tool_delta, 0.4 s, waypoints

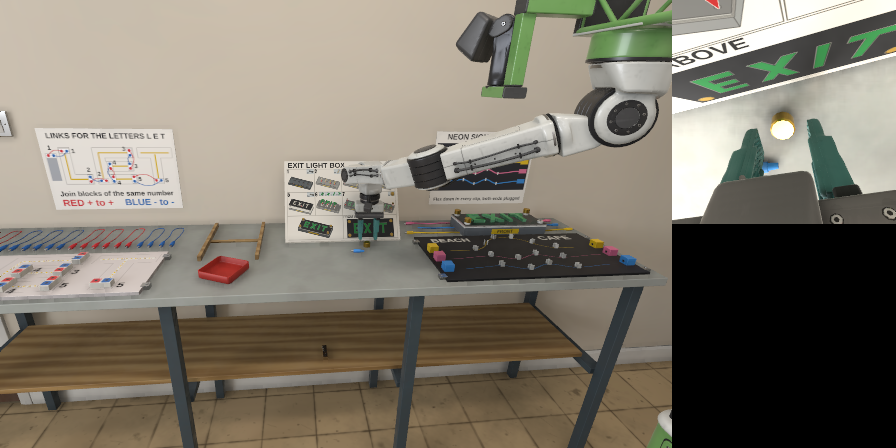R 122 496 1180, 0 100 -1, 100 0 4, 42. Base. Camera 537, 1 36 93, 100 -2 0

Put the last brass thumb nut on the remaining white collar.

R500500527500500500500
